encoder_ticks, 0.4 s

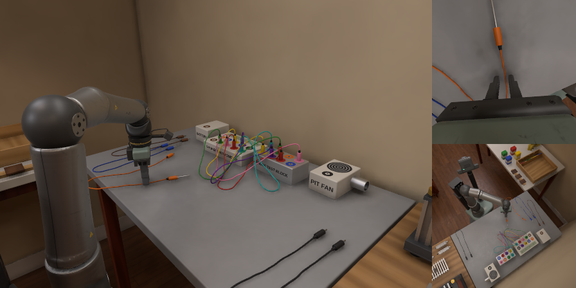R joints -66 -4 -40 112 -3 71 -109, 377 154 16, 0 0 -100, -70 -72 0, 20. Torso joints 267. Base. Camera -184 -533 469, 76 54 -37, 57 -82 -3
1295,2002,1596,3320,2018,2860,812,20,267,0,0,2048

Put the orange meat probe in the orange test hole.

1290,1988,1616,3304,1979,2879,842,20,267,0,0,2048
